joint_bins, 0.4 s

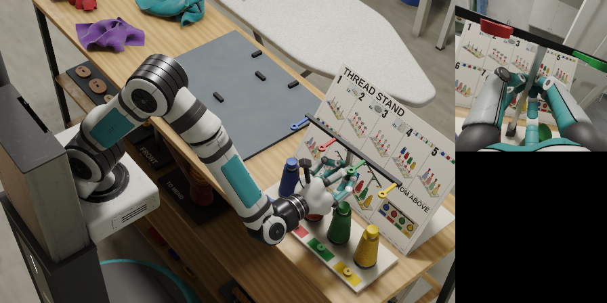R joints 64 28 119 112 77 -24, 512 -402 1033, 100 2 1, 2 -81 -59, 9, tips 0 -20 144, 12 -3 148, 9 6 148, 0 6 146, -10 -13 143. Torso joints 591. Base. Camera -344 -1069 2259, 41 54 -74, 80 -61 0

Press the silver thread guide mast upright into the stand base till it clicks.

128 128 128 128 128 128 1 128 119 132 143 123 136 137 139 136 121 140 136 117 122 135 128 128 128 128
